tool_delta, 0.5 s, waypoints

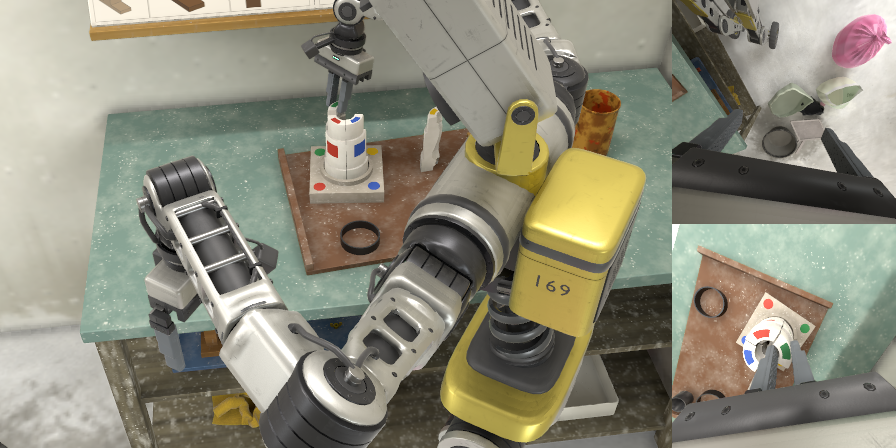R -20 1017 1399, -16 98 -11, -72 -4 69, 20. L -170 782 643, 0 100 0, -49 0 -87, 110. Base. Camera 1216, -1 70 72, 100 2 0

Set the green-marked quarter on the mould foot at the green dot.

R498499511500500500491 L500500500 B500500500
